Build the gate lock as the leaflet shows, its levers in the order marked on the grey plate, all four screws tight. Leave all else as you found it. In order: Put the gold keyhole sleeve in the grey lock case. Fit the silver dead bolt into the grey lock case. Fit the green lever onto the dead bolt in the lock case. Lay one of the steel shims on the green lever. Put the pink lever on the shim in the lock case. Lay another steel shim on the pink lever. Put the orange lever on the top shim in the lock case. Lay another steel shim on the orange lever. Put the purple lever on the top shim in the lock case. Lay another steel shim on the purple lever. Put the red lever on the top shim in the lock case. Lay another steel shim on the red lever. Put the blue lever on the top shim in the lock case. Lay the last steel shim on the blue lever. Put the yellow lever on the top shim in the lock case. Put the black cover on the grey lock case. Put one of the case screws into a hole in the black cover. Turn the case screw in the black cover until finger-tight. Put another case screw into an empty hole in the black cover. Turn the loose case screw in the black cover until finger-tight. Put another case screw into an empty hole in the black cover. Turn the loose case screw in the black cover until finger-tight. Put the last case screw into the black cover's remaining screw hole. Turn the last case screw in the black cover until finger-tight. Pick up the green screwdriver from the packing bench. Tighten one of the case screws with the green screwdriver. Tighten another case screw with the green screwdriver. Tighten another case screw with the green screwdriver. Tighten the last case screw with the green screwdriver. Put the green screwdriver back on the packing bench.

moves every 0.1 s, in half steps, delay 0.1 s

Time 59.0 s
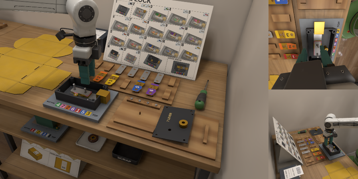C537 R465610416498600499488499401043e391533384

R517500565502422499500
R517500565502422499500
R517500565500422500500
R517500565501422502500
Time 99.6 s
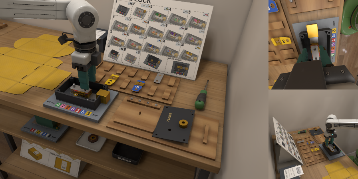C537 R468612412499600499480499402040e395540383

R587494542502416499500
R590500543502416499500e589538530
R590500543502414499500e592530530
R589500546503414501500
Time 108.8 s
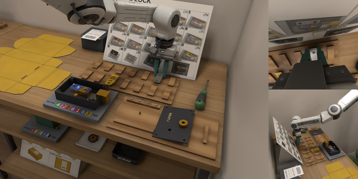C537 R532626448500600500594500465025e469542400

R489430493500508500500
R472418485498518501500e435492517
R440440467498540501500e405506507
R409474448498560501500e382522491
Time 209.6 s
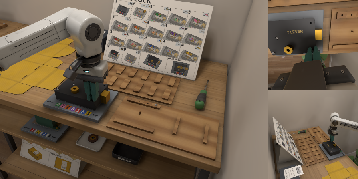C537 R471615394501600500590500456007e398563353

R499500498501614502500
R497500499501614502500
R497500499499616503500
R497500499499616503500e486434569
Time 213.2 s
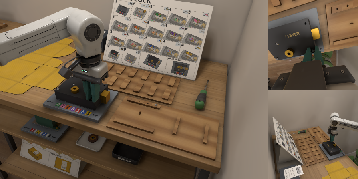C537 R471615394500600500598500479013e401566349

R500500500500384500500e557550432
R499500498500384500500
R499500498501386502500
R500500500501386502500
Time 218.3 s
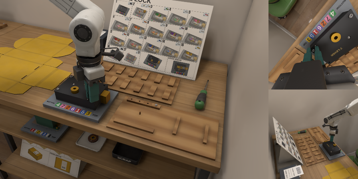C537 R471615394499600500447499584013e409504408

R513462502500484500500e466510483
R534468505500458500500e485530488
R558486506500430500500e515550498
R577496507500408500500
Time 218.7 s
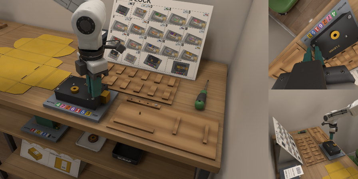C537 R474610394500600500435500576014e405507406

R585498509502398499500
R590500508502394499500
R588500509502392499500
R589500511500392500500
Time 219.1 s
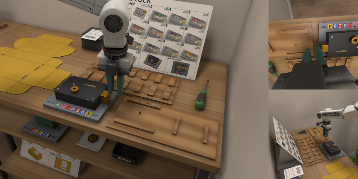C537 R491610396500600500401500514019e415522406

R588500509500392500500
R588500509502394499500
R583500510502398499500
R574506509502410499500e566540490
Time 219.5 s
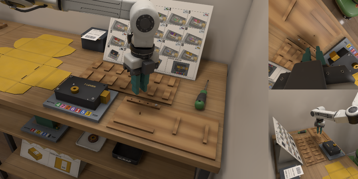C537 R512610398500600500426500433019e433539403

R560516505500426500500
R538536505502454499500
R519556500502478499500
R504554500
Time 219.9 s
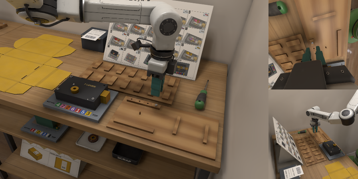C537 R523615400500600500463500407019e442546400

R500540500500498500500
R500520500
hold
hold
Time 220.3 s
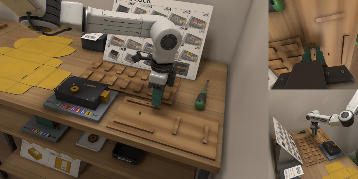C537 R523623400500600500465500406019e442548398

hold
R498506501
R498514501
R498516501
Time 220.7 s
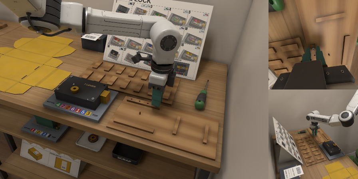C537 R523624400500600500465500406019e442549398

R500514500500500500481
R500510500
hold
hold
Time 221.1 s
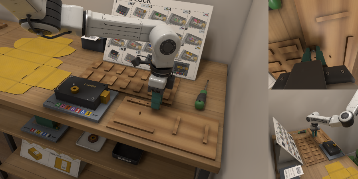C537 R523626400500600500465500406019e442549397

hold
hold
hold
hold
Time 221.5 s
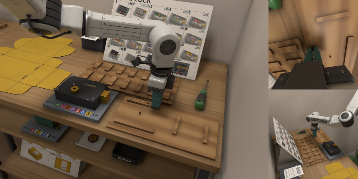C537 R523626400500600500465500406008e442549397

R500494500
R500476500
R499452498500498500500
R496428500500490500500
R489418505500474500500e482474516
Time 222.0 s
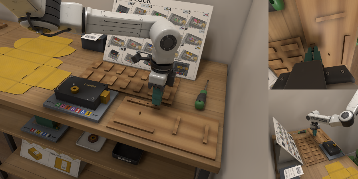C537 R523619400500600500466500406008e441547399

R476442508500444500500e471494499
R466478509500416500500e462522476
R457498510500398500500e460540461
R456500513500394500500e461542456
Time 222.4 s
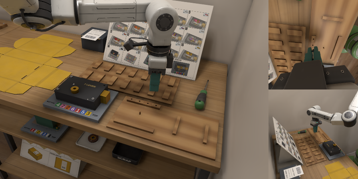C537 R518609401500600500512500401008e433549395

R456500513500392500500e465544451
R456500513498392501500e469544446
R455500511500392500500e474544443
R455500511500392500500e480544442
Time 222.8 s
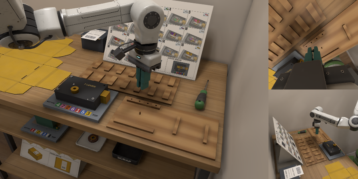C537 R508609404500600500579500439008e426559384

R456500513500392500500e485542441
R456500513500392500500e483526457
R456500513501392502500e476510473
R456500513500392500500e470498486
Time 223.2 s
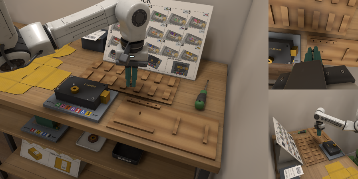C537 R500610407501600500600499504008e423564376

R458500512500392500500e471500483
R456500513500392500500e470498486
R456500513500392500500e472498485
R456498513500394500500e472496485
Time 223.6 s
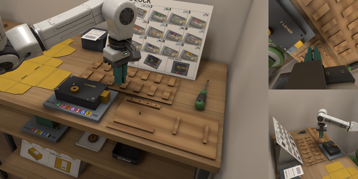C537 R491610409500600501567499574008e417565372

R460498511500400500500e483508473
R461500510500408500500e498522459
R468500508500422500500e509528457
R475502506500438500500e511522465
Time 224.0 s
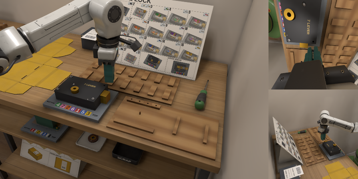C537 R482610412500600501500499600008e414566366

R486514504500462500500e509516476
R494524501500482500500
R498518501
hold
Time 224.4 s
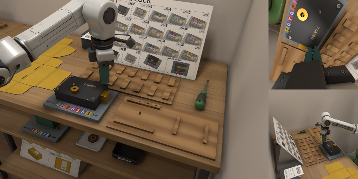C537 R478613413500600500469500595008e416570360

R500500500500500500500
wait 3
R499500498
R497502499
R497506499
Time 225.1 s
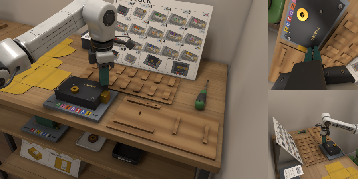C537 R478613413500600500469500595008e416570360

R500506500
R500506500
R500504500
R500504500
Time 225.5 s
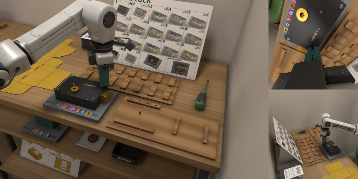C537 R478615413500600500469500595008e416571359

hold
R500502500
R500502500
hold
R500500500
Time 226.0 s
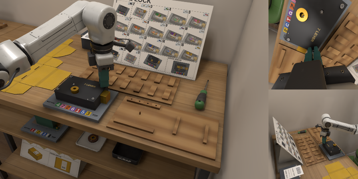C537 R478615413500600500469500595008e416571359

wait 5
R500500500500546500500
R500500500500594500500e459460544
R500500500500614500500
R500500500500616500500
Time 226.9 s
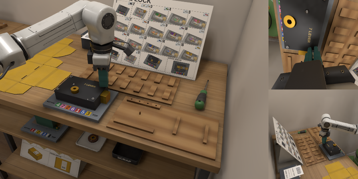C537 R478615413500600500521500598008e409565366

R500500500500616500500e464444555
R499500498501616502500
R499500498501614502500
R499500498499614503500e480442552
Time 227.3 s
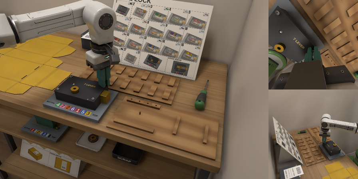C537 R478615413501600501582499558008e404556374

R499500498499616503500
R499500498498616501500
R498500497498616501500e493442546
R498500497501614502500
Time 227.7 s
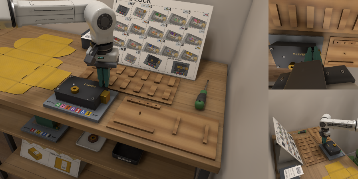C537 R478615413501600500595499468008e401541386

R496500498501614502500
R496500498501616502500
R496500498499616503500e509444541
R496500498499616503500
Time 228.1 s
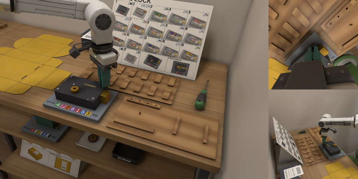C537 R478615413501600500549500413008e401533392

R496500498501616502500
R496500500501614502500
R496500500501614502500e517450532
R496500500501616502500
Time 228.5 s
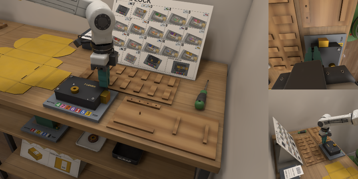C537 R478615413501600499458500409008e404521401

R496500500503616501500
R496500500504616502500
R496500500502614503500
R497500502501614502500e526460524
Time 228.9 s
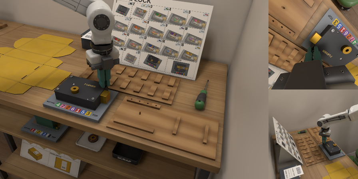C537 R478615413501600500408501462008e407515404

R497500502501616502500
R497500502501616502510
R498500501501616502506
R498500501501600502500e523474514
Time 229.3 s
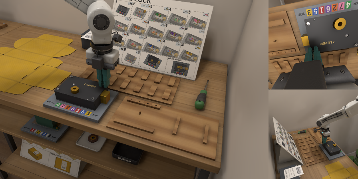C537 R478615413500600500410500543008e412507409

R498500501500522500500
R498500501500438500500
R500500500500394500500e480526487
R502498499500386500500
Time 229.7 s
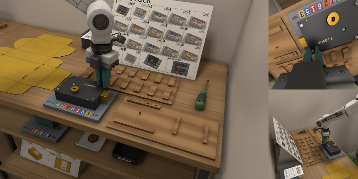C537 R478615413500600500405500532014e411507409

R500498500501384502500
R499500498500384500500
R502500499500384500500e481534481
R500500500500386500500
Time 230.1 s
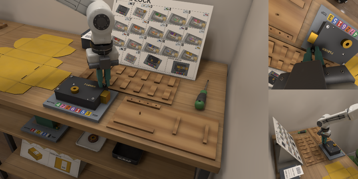C537 R478615413501600500409500459014e408513405

R500500500501386502500
R500500500500384500500
R500500500500384500500e485538476
R500500500500386500500
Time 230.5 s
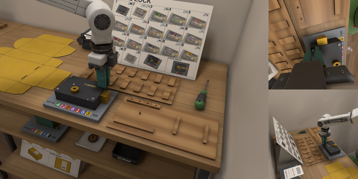C537 R478615413500600500480500402014e403523399

R502500499500386500500
R500500500500384500500
R500500500500386500500
R500500500500386500500e496546467
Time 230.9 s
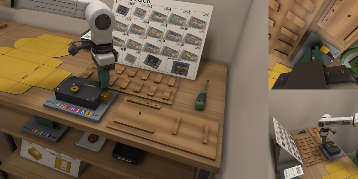C537 R478616413501600500559500419014e401533392

R499500498500384500500
R501500497500384500500
R502500499500386500500e505552462
R500498500500386500500
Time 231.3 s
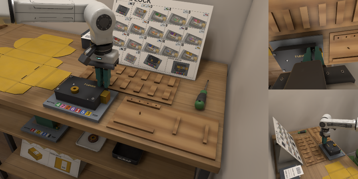C537 R478616413501600500598500480014e400541386

R498498501500386500500
R500500500500386500500
R502500499500386500500e521552454
R500500500500384500500
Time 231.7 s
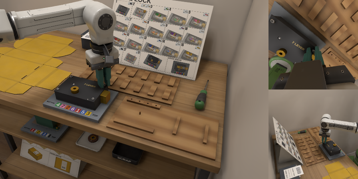C537 R478615413500600500574499568014e404556374

R500500500500384500500
R502500499500386500486e537552449
R500500500500386500500
R500500500500394500500e542544453
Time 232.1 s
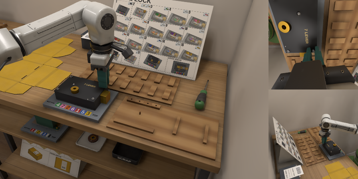C537 R478616413501600500498500600014e412567363

R500500500500432500500
R500498500500474500500
hold
hold
